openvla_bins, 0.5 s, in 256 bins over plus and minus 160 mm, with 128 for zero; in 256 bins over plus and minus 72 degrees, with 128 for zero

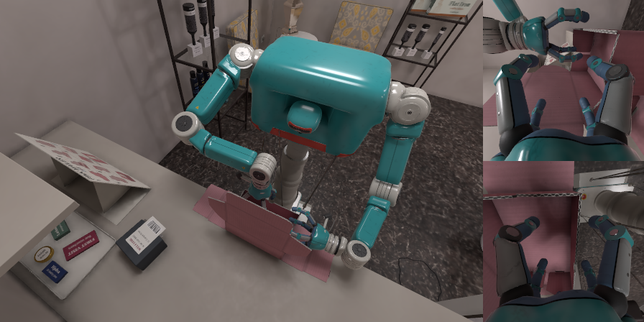R 65 153 857, -1 62 78, 97 -19 17, 94, tips 0 -53 124, 55 0 123, 0 55 123, -49 0 124. L 163 216 755, -88 -34 34, 37 -4 93, 93, tips 0 52 123, 54 0 123, 0 -54 123, -50 0 124. Base. Camera 1696, 1 -62 -79

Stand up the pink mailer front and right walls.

87 89 133 120 179 176 194 128 127 127 128 128 128 128 128 128 127 128 128 128 128 128 128 128 128 212 128 130 127 128 128 128 128 128 128 125 128 127 128 128 128
